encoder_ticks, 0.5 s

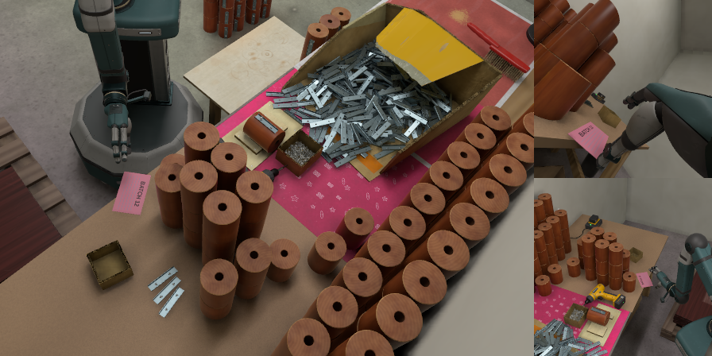R joints -7 47 139 -91 4, 553 81 759, 72 14 -68, 68 3 73, 96, tips 15 -12 123, 21 105 124, 4 105 126. Torso joints 487. Camera 1257 301 1829, -51 13 -85, 5 99 13
1965,2587,3633,1016,2094,96,15,-12,123,21,105,124,4,105,126,487

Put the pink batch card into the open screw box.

1962,2698,3588,889,2091,70,15,7,124,21,91,126,4,88,125,487
